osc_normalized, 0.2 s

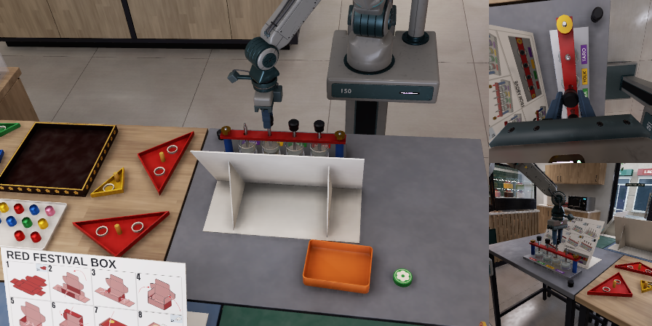R 457 -270 157, 0 0 -100, -100 -2 0, 28. Base. Camera 1676 6 1202, -69 -21 -69, -19 98 -10

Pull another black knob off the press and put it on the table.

[0.002, 0.001, 0.117, 0.000, 0.000, 0.000, 1.00, 0.000, 0.000, 0.000]
